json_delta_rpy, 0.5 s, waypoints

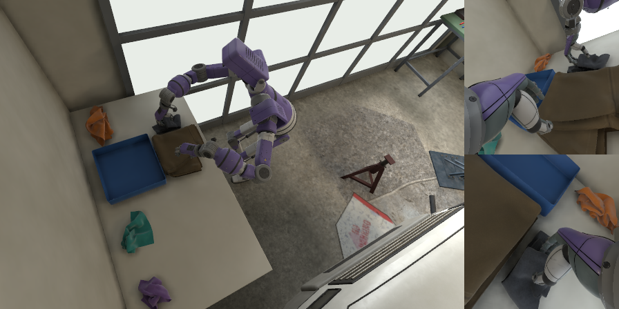R 606 -40 54, -37 -11 -92, 88 27 -38, 39, tips 15 20 124, 21 74 125, 4 74 125, -13 74 122. L 526 265 164, 15 -8 -99, -85 50 -17, 51, tips 15 -14 124, 21 -80 126, 4 -80 126, -12 -81 122. Base. Camera 601 943 1469, -22 -43 -87, -97 20 15

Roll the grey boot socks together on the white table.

{"right": {"position": {"x": -5.3, "y": -1.9, "z": 28.6}, "rotation": {"roll": 4.0, "pitch": -14.0, "yaw": -0.5}, "grip": 0.45, "thumb": {"thumb_x": 0.0, "thumb_y": -2.0, "thumb_z": 0.0}, "index": {"index_x": 0.0, "index_y": 2.0, "index_z": 0.0}, "middle": {"middle_x": 0.0, "middle_y": 2.2, "middle_z": 0.0}, "ring": {"ring_x": 0.0, "ring_y": 2.0, "ring_z": 0.0}}, "left": {"position": {"x": -0.1, "y": -0.1, "z": 0.0}, "thumb": {"thumb_x": 0.2, "thumb_y": 0.2, "thumb_z": 0.0}, "index": {"index_x": 0.0, "index_y": 0.5, "index_z": 0.0}, "middle": {"middle_x": 0.0, "middle_y": 0.6, "middle_z": 0.0}, "ring": {"ring_x": 0.0, "ring_y": 0.7, "ring_z": 0.0}}, "base": {"forward": -0.2, "left": 0.0, "turn_left": 0.0}}
